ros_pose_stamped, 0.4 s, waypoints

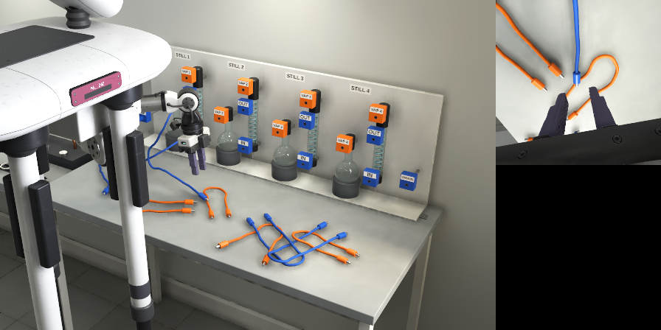R 632 22 109, -1 -14 -99, 100 2 -1, 32. Base. Camera -820 -1004 999, 77 45 -44, 51 -86 1
pose: {position: {x: 0.6319, y: 0.0218, z: 0.1092}, orientation: {x: 0.698, y: 0.713, z: -0.054, w: 0.048}}
gripper: {position: 0.0318}
base: {forward: 0.0000, left: 0.0000, turn_left: 0.000}

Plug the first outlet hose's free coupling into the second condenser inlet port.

pose: {position: {x: 0.6296, y: 0.0169, z: 0.0713}, orientation: {x: 0.763, y: 0.645, z: -0.036, w: 0.023}}
base: {forward: -0.0004, left: 0.0000, turn_left: 0.000}
